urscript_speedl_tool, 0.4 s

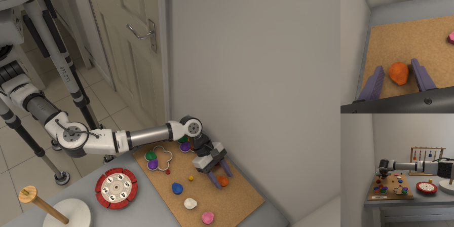R 167 843 335, 51 66 -54, -72 -1 -69, 50. Base. Camera 867, -2 81 59, 100 2 0

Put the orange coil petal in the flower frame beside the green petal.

speedl(in_tool([0.000, 0.000, 0.000, 0.00, 0.00, 0.00]), a=5)
rq_move(184)
set_base([0.000, 0.000, 0.000])
